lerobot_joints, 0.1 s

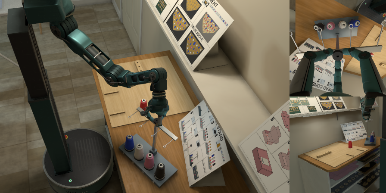R joints 48 54 72 -29 -97 -142, 427 -458 324, 0 1 -100, 13 99 1, 32, tips 0 -23 152, 21 12 152, -21 12 152. Torso joints 770. Base. Camera 90 -1262 1440, 21 64 -74, 96 -28 4
{"j1.pos": 47.6, "j2.pos": 53.6, "j3.pos": 72.5, "j4.pos": -29.4, "j5.pos": -96.8, "j6.pos": -141.8, "grip.pos": 21, "thumb_x.pos": 0.0, "thumb_y.pos": -23.3, "thumb_z.pos": 152.3, "index_x.pos": 21.1, "index_y.pos": 12.2, "index_z.pos": 152.3, "middle_x.pos": -21.3, "middle_y.pos": 12.3, "middle_z.pos": 152.5, "t1.pos": 769.8, "forward.pos": 0.0, "left.pos": 0.0, "turn_left.pos": 0.0}

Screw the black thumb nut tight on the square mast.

{"j1.pos": 50.4, "j2.pos": 50.3, "j3.pos": 79.7, "j4.pos": -13.5, "j5.pos": -91.8, "j6.pos": -163.8, "grip.pos": 19, "thumb_x.pos": 0.0, "thumb_y.pos": -21.3, "thumb_z.pos": 152.3, "index_x.pos": 19.1, "index_y.pos": 11.2, "index_z.pos": 152.3, "middle_x.pos": -19.3, "middle_y.pos": 11.3, "middle_z.pos": 152.5, "t1.pos": 769.8, "forward.pos": 0.0, "left.pos": 0.0, "turn_left.pos": 0.0}
